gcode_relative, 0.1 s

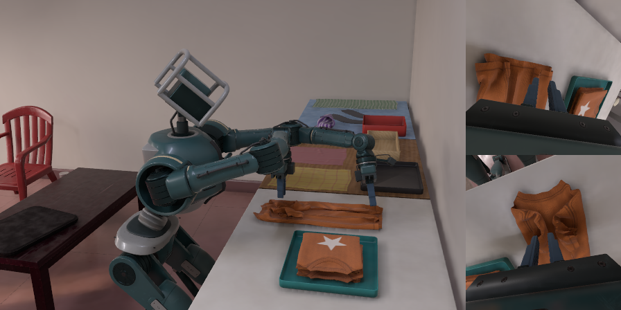R 329 138 88, 0 0 -100, 7 100 0, 19. L 640 145 74, 20 -44 -88, 0 -90 45, 20. Base. Camera 626 -1529 781, -26 92 -31, 97 26 -3

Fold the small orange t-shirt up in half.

T1 G91 G1 X1.3 Y-2.0 Z6.0 A0.0 B0.0 C-2.9 S32.2
T2 G91 G1 X-2.5 Y4.5 Z5.2 A1.7 B-0.2 C-2.0 S32.7
